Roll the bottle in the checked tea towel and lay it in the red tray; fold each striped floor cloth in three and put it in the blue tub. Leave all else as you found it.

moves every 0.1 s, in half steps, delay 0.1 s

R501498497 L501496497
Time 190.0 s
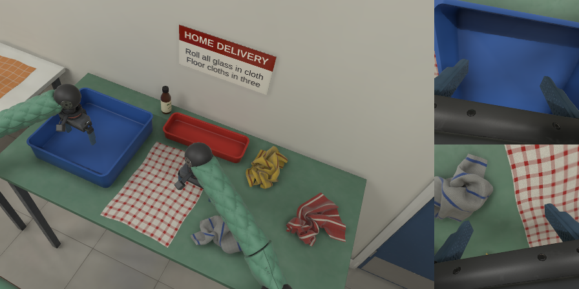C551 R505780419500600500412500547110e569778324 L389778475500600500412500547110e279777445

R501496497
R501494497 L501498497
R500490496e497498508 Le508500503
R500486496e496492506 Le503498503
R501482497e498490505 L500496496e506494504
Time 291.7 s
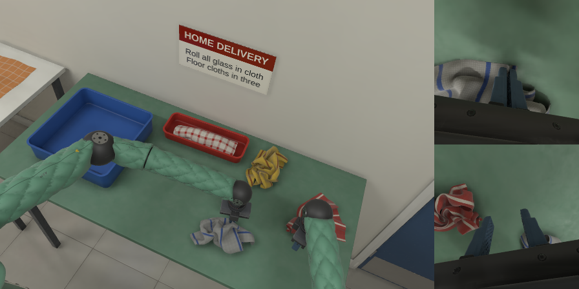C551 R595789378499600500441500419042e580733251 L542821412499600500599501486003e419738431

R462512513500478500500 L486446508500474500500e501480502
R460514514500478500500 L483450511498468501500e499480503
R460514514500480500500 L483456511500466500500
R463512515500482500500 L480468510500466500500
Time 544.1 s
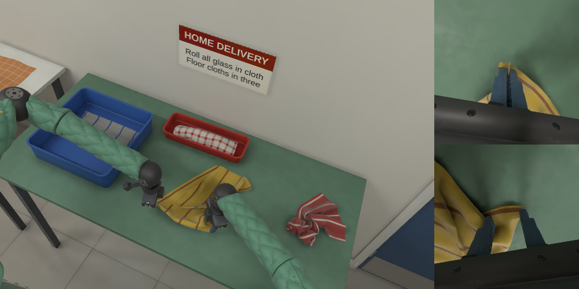C551 R520821406483598495531500405039e578730297 L464812421500600500514500599003e348721459

R499506498
hold
hold
hold
R497502499500500500495
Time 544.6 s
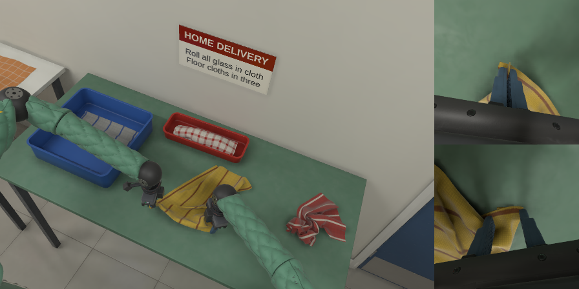C551 R520822406484599495531500405038e578730297 L464812421500600500514499599003e348721459

R496502501
R496502501500500500493
R496502501500500500493
R496502501
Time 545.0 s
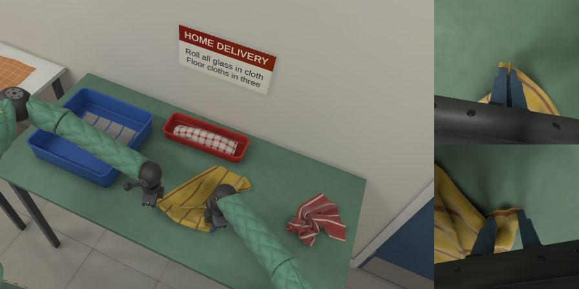C551 R520822406484598494531500405027e577730298 L464812421500600500514499599003e348721459

R497502503500500500493
hold
R496502501502500499495
R496502501
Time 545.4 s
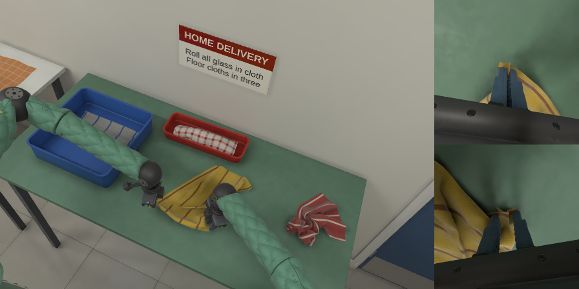C551 R520822407484599494531500405015e577730298 L464812421500600500514499599003e348721459

R496502501500500500495
R495502504
R495504504500500500497
hold
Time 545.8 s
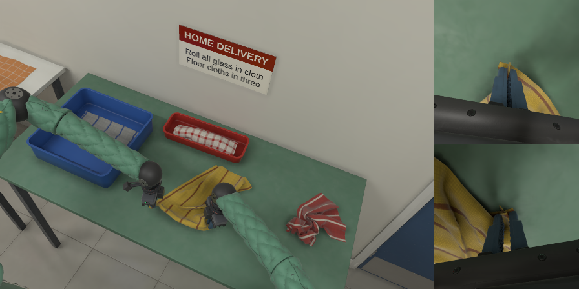C551 R520822407484599495531500405006e577731299 L464812421500600500514499599003e348721459

hold
R496504501500500500497
hold
R497504499
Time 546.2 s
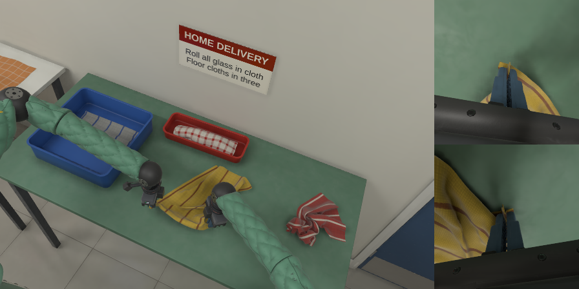C551 R520822408484599495531500405004e577731299 L464812421500600500514499599003e348721459

hold
hold
R497504499500500500504
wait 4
R497502499499502498500
R499500498501508497500 L496496501500502500500
R500494500500516496500 L494494502500504500500
R503488501500522494500e498492512 L495490504500506500500
